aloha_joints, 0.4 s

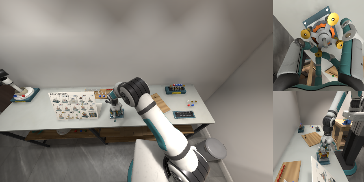R joints -48 55 88 0 37 120, 455 439 952, 0 0 -100, 31 -95 0, 16, tips 0 -16 132, 90 -29 144, 10 13 132, -10 13 132, -89 -29 145. Torso joints 866. Base. Camera 19 199 1808, 64 7 -76, 12 -99 0
[-0.837, 0.960, 1.532, 0.002, 0.647, 2.093, 0.10, 0.000, -0.016, 0.132, 0.090, -0.029, 0.144, 0.010, 0.013, 0.132, -0.010, 0.013, 0.132, -0.089, -0.029, 0.145, 0.866, 0.000, 0.000, 0.000]

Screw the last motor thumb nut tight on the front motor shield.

[-0.836, 0.957, 1.533, 0.002, 0.648, 2.093, 0.13, 0.000, -0.019, 0.132, 0.090, -0.029, 0.145, 0.012, 0.015, 0.132, -0.012, 0.016, 0.132, -0.090, -0.029, 0.144, 0.866, 0.000, 0.000, 0.000]
